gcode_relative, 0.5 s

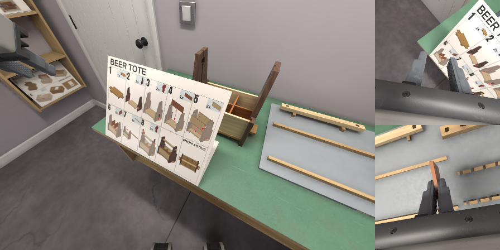R 283 -637 210, 38 -17 -91, -50 -87 -4, 5. L 391 312 317, 61 11 -78, 18 -98 0, 36. Base. Head 0 49. Camera 118 0 456, 66 0 -75, 0 -100 0

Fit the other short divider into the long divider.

T1 G91 G1 X59.1 Y94.9 Z45.2 A1.6 B-0.3 C-1.4 S0.1
